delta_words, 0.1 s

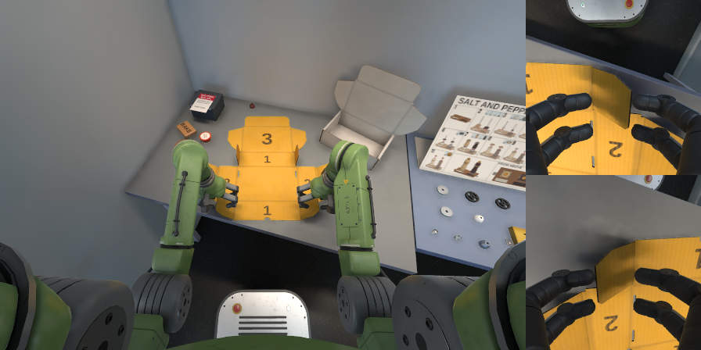R 170 678 326, -15 99 0, -99 -15 1, 38, tips 18 -25 131, 18 29 131, -18 29 131, -18 -28 131. L -140 679 329, 15 99 -1, -99 15 1, 39, tips 19 26 131, 18 -29 130, -18 -29 130, -18 28 131. Base. Head 0 57. Camera 728, 0 84 54, 100 0 0

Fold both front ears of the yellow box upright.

R right 10 down 34 near 1 tipleft 3 open 3t500498500i500500500m500500500r500499500 L left 10 down 35 tipright 3 open 2t500503500i500501500m500501500r500501500 B500500500
